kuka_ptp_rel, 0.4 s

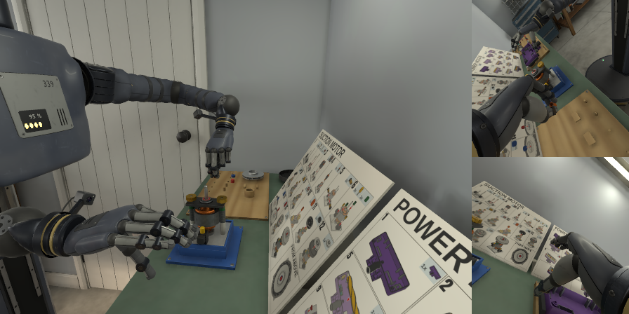R joints -30 12 -23 138 -50 -29 52, 414 -124 126, 76 11 -64, 65 -3 76, 96, tips 15 -12 123, 21 106 124, 4 106 125, -13 107 122, -28 104 102. L joints 77 71 -88 111 117 -64 -67, 414 241 128, 0 -1 -100, 12 99 -1, 5, tips 15 -36 124, 23 -55 125, 6 -57 125, -9 -41 57, -21 -41 52. Torso joints 751. Base. Camera 561 -421 372, -12 95 -28, 99 12 -1

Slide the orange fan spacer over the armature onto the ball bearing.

R: PTP_REL {A1 0.18, A2 0.17, A3 -0.21, A4 0.36, A5 0.31, A6 -0.51, A7 -0.34}
L: PTP_REL {A1 5.33, A2 -9.75, A3 -0.25, A4 4.08, A5 -4.87, A6 4.62, A7 19.35}
L: GRIP(0.0)
L: SET_ring({ring_x -0.7, ring_y -2.0, ring_z -1.5})
SET_torso({t1 -2.1})
